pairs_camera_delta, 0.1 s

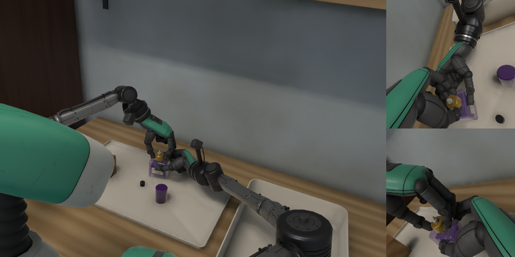R -101 111 992, -92 20 33, 21 -46 86, 34, tips 15 20 124, 24 69 125, 7 70 125, -10 43 56, -22 42 51. L -107 83 976, -9 87 48, -99 -3 -13, 22, tips 16 -28 124, 23 -66 125, 6 -64 125, -9 -40 60, -21 -40 54. Base. Camera 638, 9 -87 -48

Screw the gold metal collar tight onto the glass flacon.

R: position x=+0 y=+1 z=+1 rotation rx=+0.0 ry=+0.1 rz=+0.0 grip=-15 thumb thumb_x=+0 thumb_y=+27 thumb_z=-8 index index_x=-2 index_y=-13 index_z=-3 middle middle_x=-1 middle_y=-13 middle_z=-5 ring ring_x=+0 ring_y=-1 ring_z=+1 little little_x=+0 little_y=+0 little_z=+0 | L: position x=+0 y=+0 z=+1 rotation rx=+2.1 ry=-20.3 rz=-11.2 grip=+5 thumb thumb_x=+0 thumb_y=+3 thumb_z=+0 index index_x=+0 index_y=-3 index_z=+0 middle middle_x=+0 middle_y=-3 middle_z=+0 ring ring_x=+0 ring_y=+0 ring_z=-1 little little_x=+0 little_y=+0 little_z=+0 | base forward=+0 left=+0 turn_left=+0.0
